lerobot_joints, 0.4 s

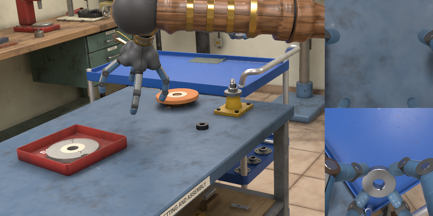R joints 33 99 -89 82 83 -75 -158, 890 -153 204, 39 4 -92, -80 -47 -36, 52, tips 0 -36 178, 36 0 178, 0 36 178, -36 0 178. L joints 59 97 -97 102 -103 69 17, 785 382 108, 36 7 -93, 82 -51 28, 170, tips 0 95 179, 95 0 179, 0 -94 179, -94 0 179. Torso joints 242. Camera -636 1204 585, 80 -52 -31, -57 -82 -8
{"right_j1.pos": 33.4, "right_j2.pos": 98.7, "right_j3.pos": -89.1, "right_j4.pos": 82.0, "right_j5.pos": 82.6, "right_j6.pos": -75.1, "right_j7.pos": -158.3, "right_grip.pos": 27, "right_thumb_x.pos": 0.0, "right_thumb_y.pos": -35.8, "right_thumb_z.pos": 178.0, "right_index_x.pos": 36.0, "right_index_y.pos": -0.2, "right_index_z.pos": 177.9, "right_middle_x.pos": 0.0, "right_middle_y.pos": 35.9, "right_middle_z.pos": 178.1, "right_ring_x.pos": -35.7, "right_ring_y.pos": -0.1, "right_ring_z.pos": 178.3, "left_j1.pos": 59.1, "left_j2.pos": 97.4, "left_j3.pos": -97.2, "left_j4.pos": 101.6, "left_j5.pos": -102.7, "left_j6.pos": 68.9, "left_j7.pos": 16.6, "left_grip.pos": 87, "left_thumb_x.pos": 0.0, "left_thumb_y.pos": 95.1, "left_thumb_z.pos": 179.0, "left_index_x.pos": 94.9, "left_index_y.pos": -0.1, "left_index_z.pos": 178.7, "left_middle_x.pos": 0.0, "left_middle_y.pos": -94.5, "left_middle_z.pos": 178.6, "left_ring_x.pos": -94.4, "left_ring_y.pos": 0.1, "left_ring_z.pos": 179.0, "t1.pos": 242.0}

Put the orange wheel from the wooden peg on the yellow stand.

{"right_j1.pos": 33.5, "right_j2.pos": 98.7, "right_j3.pos": -89.0, "right_j4.pos": 82.1, "right_j5.pos": 82.6, "right_j6.pos": -75.1, "right_j7.pos": -158.2, "right_grip.pos": 19, "right_thumb_x.pos": 0.0, "right_thumb_y.pos": -24.9, "right_thumb_z.pos": 173.6, "right_index_x.pos": 19.8, "right_index_y.pos": -0.2, "right_index_z.pos": 171.7, "right_middle_x.pos": -1.0, "right_middle_y.pos": 18.0, "right_middle_z.pos": 170.1, "right_ring_x.pos": -18.2, "right_ring_y.pos": -0.1, "right_ring_z.pos": 170.8, "left_j1.pos": 49.9, "left_j2.pos": 96.1, "left_j3.pos": -96.6, "left_j4.pos": 98.2, "left_j5.pos": -102.4, "left_j6.pos": 69.8, "left_j7.pos": 22.3, "left_grip.pos": 87, "left_thumb_x.pos": 0.0, "left_thumb_y.pos": 95.2, "left_thumb_z.pos": 179.0, "left_index_x.pos": 95.3, "left_index_y.pos": 0.0, "left_index_z.pos": 178.6, "left_middle_x.pos": 0.0, "left_middle_y.pos": -94.9, "left_middle_z.pos": 178.6, "left_ring_x.pos": -94.2, "left_ring_y.pos": 0.0, "left_ring_z.pos": 178.8, "t1.pos": 242.1}
